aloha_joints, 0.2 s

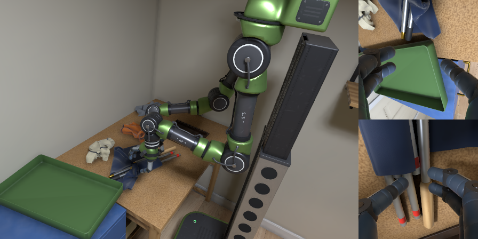R joints -23 13 65 29 -100 53, 448 -16 66, 6 -4 -100, 86 -51 7, 25, tips 0 -22 145, 12 21 147, -12 21 147. L joints 4 -14 117 -11 -111 -25, 419 248 194, 48 -7 -88, -82 33 -47, 59, tips 0 39 145, 12 -38 147, -12 -38 147. Torso joints 816. Base. Camera 36 956 939, 25 -81 -52, -92 -37 13
[0.063, -0.244, 2.037, -0.184, -1.936, -0.434, 0.47, 0.000, 0.039, 0.145, 0.012, -0.038, 0.147, -0.012, -0.038, 0.147, -0.403, 0.234, 1.129, 0.500, -1.747, 0.926, 0.20, 0.000, -0.022, 0.145, 0.012, 0.021, 0.147, -0.012, 0.021, 0.147, 0.816, 0.000, 0.000, 0.000]

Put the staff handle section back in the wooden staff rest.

[0.063, -0.244, 2.037, -0.184, -1.936, -0.435, 0.47, 0.000, 0.039, 0.145, 0.012, -0.038, 0.147, -0.012, -0.038, 0.147, -0.396, 0.233, 1.128, 0.498, -1.748, 0.919, 0.25, 0.000, -0.027, 0.145, 0.012, 0.026, 0.147, -0.012, 0.025, 0.147, 0.816, 0.000, 0.000, 0.000]
